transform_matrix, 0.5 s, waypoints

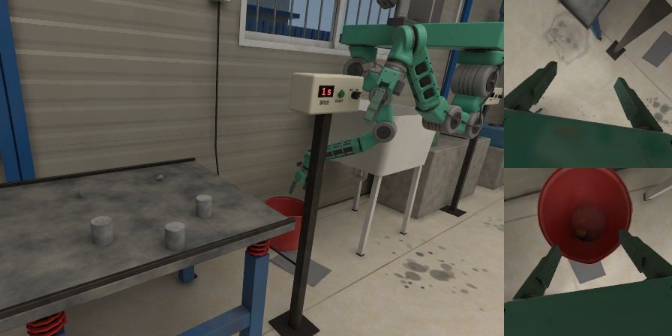R 33 -464 393, -6 -34 -94, -100 9 3, 104. L 531 112 946, 34 -14 -93, -90 -34 -28, 104. Base. Camera 1455 542 1095, -68 -66 -32, -71 70 7
right matrix: -0.078 -0.995 -0.059 0.033 -0.938 0.093 -0.335 -0.464 0.339 0.029 -0.940 0.393; gripper: 0.104
left matrix: 0.273 -0.901 0.337 0.531 -0.932 -0.335 -0.141 0.112 0.240 -0.276 -0.931 0.946; gripper: 0.104
base: 0.000 0.000 0.000

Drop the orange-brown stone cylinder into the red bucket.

right matrix: -0.078 -0.995 -0.058 0.034 -0.938 0.093 -0.334 -0.459 0.337 0.029 -0.941 0.401
left matrix: 0.273 -0.901 0.338 0.531 -0.931 -0.335 -0.142 0.112 0.241 -0.276 -0.931 0.946
